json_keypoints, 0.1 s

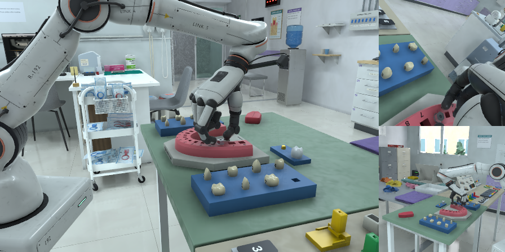R 560 147 52, -1 -1 -100, -69 -72 1, 15, tips 25 42 154, 25 92 157, 9 63 99, -14 58 88, -31 56 79. Base. Camera 571 -543 301, -12 95 -28, 99 12 -2
{"arm": {"points": [561.0, 148.4, 171.9, 572.0, 160.1, 51.7, 548.0, 134.9, 52.1], "thumb": [24.7, 41.6, 154.1], "index": [24.7, 92.4, 156.6], "middle": [8.7, 62.9, 99.2], "ring": [-14.0, 58.2, 88.5], "little": [-30.8, 56.2, 78.8]}, "base": [0.0, 0.0, 0.000]}

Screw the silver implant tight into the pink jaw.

{"arm": {"points": [561.0, 148.1, 171.9, 571.8, 159.6, 51.7, 548.2, 134.8, 52.1], "thumb": [24.8, 41.6, 154.2], "index": [24.7, 92.2, 156.5], "middle": [8.7, 61.9, 105.2], "ring": [-14.0, 58.2, 91.5], "little": [-30.0, 55.5, 83.5]}, "base": [-0.1, 0.0, 0.000]}
